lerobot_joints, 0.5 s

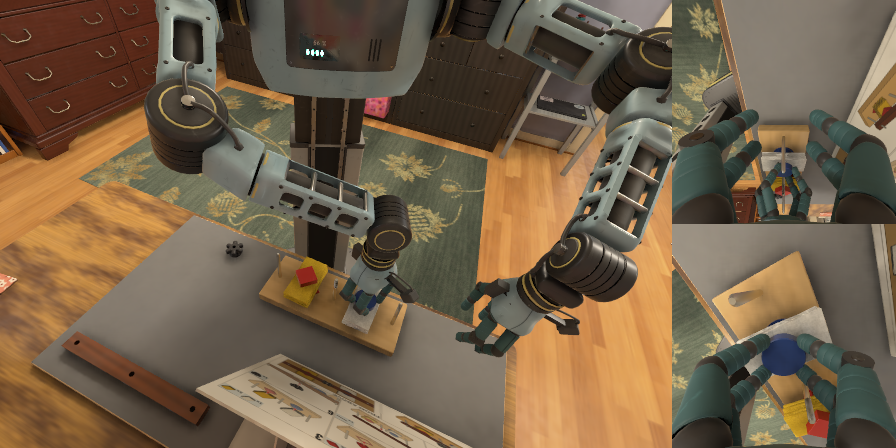R joints 69 2 -107 78 -108 70 -44, 399 47 93, 0 0 -100, 60 -80 0, 25, tips 19 -21 130, 19 20 131, -19 21 131, -19 -21 131. L joints 84 47 -114 83 -74 60 1, 491 220 146, -12 -22 -97, 88 -47 0, 49, tips 19 32 131, 19 -32 131, -19 -32 131, -19 32 131. Torso joints 790. Base. Camera 720 -85 651, -68 11 -72, 8 99 8
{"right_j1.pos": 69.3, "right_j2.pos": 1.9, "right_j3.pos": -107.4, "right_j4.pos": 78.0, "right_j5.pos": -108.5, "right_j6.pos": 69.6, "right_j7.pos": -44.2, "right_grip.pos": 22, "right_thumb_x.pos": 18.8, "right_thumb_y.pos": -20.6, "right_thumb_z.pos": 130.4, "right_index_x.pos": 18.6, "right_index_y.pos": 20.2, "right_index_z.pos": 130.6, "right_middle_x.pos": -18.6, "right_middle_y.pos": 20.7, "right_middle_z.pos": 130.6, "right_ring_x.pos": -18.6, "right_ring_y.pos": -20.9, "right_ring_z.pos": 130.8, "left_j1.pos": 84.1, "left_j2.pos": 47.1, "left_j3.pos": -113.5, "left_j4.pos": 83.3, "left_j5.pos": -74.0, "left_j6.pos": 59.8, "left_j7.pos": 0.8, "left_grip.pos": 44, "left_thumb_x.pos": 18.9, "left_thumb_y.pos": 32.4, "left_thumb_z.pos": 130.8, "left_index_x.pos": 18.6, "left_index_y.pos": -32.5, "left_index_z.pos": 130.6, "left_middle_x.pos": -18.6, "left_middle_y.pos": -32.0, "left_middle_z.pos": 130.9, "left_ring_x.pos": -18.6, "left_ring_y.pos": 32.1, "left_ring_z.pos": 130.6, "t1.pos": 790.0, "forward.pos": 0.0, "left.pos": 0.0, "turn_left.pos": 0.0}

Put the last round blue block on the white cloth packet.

{"right_j1.pos": 68.9, "right_j2.pos": 1.7, "right_j3.pos": -107.6, "right_j4.pos": 77.5, "right_j5.pos": -108.7, "right_j6.pos": 69.2, "right_j7.pos": -44.5, "right_grip.pos": 9, "right_thumb_x.pos": 18.8, "right_thumb_y.pos": -18.5, "right_thumb_z.pos": 129.4, "right_index_x.pos": 18.6, "right_index_y.pos": 17.1, "right_index_z.pos": 129.6, "right_middle_x.pos": -18.6, "right_middle_y.pos": 17.6, "right_middle_z.pos": 129.5, "right_ring_x.pos": -18.6, "right_ring_y.pos": -17.8, "right_ring_z.pos": 129.7, "left_j1.pos": 84.0, "left_j2.pos": 47.0, "left_j3.pos": -113.5, "left_j4.pos": 83.1, "left_j5.pos": -73.9, "left_j6.pos": 59.9, "left_j7.pos": 0.7, "left_grip.pos": 44, "left_thumb_x.pos": 18.9, "left_thumb_y.pos": 33.0, "left_thumb_z.pos": 130.7, "left_index_x.pos": 18.6, "left_index_y.pos": -32.7, "left_index_z.pos": 130.5, "left_middle_x.pos": -18.6, "left_middle_y.pos": -31.8, "left_middle_z.pos": 130.9, "left_ring_x.pos": -18.6, "left_ring_y.pos": 32.7, "left_ring_z.pos": 130.6, "t1.pos": 789.9, "forward.pos": 0.0, "left.pos": 0.0, "turn_left.pos": 0.0}
